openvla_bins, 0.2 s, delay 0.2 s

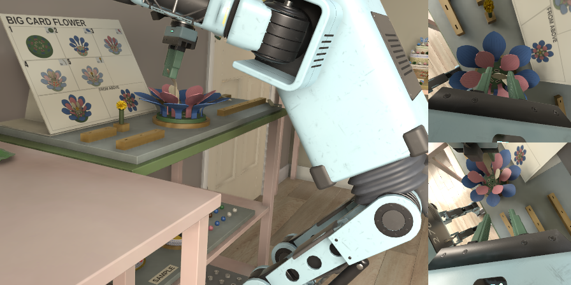R 31 -316 1359, -38 92 -11, -70 -21 69, 40. L -117 -184 1228, -27 96 12, -45 -24 86, 33. Base. Camera 1085, 5 -97 -25

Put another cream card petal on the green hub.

132 124 139 145 133 112 93 128 133 129 128 128 128 70 128 128 128
